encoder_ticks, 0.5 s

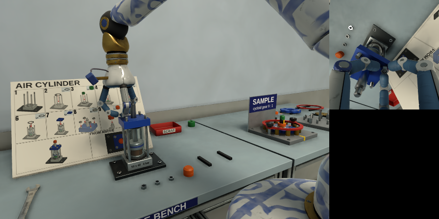R joints -3 34 25 83 -15 67 33, 545 178 1003, 0 0 -100, 100 -4 0, 19, tips 0 -17 132, 15 8 132, -15 9 132. Torso joints 528. Base. Camera 25 334 1126, 85 -49 -20, -51 -86 -4
2009,2433,2331,2989,1881,2809,2423,19,0,-17,132,15,8,132,-15,9,132,528,0,0,2048

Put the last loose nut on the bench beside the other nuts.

2009,2432,2331,2992,1881,2805,2423,10,0,-12,132,11,6,132,-11,7,132,528,0,0,2048
